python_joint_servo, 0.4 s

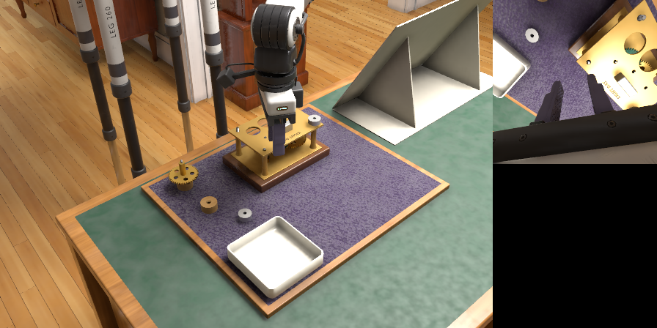R joints -32 96 90 86 84 90 63, 807 -106 130, 1 0 -100, -90 43 -1, 36. Torso joints 606. Base. Camera 1427 -560 697, -66 41 -63, 56 83 -4
arm.servo_j([-0.564, 1.680, 1.570, 1.493, 1.467, 1.573, 1.091])
arm.gripper.move(0.036)
torso.move(0.606)
base.move(0.000, 0.000, 0.000)

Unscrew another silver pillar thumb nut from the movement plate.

arm.servo_j([-0.757, 1.660, 1.509, 1.629, 1.481, 1.628, 1.990])
torso.move(0.607)
